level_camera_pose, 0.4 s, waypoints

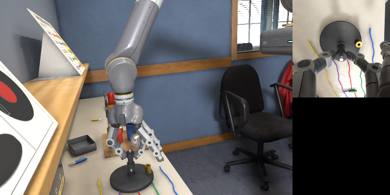R -81 332 624, 0 100 0, 100 0 -6, 18, tips 0 -22 174, 30 99 175, 0 20 177, -30 99 175. Base. Camera 430, -2 23 97, 100 8 0
R480583406500600500600500494018t500500500i500500500m500500500r500500500 B500500500

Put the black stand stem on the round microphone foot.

R480585406500600500600500494003t500532484m500453471
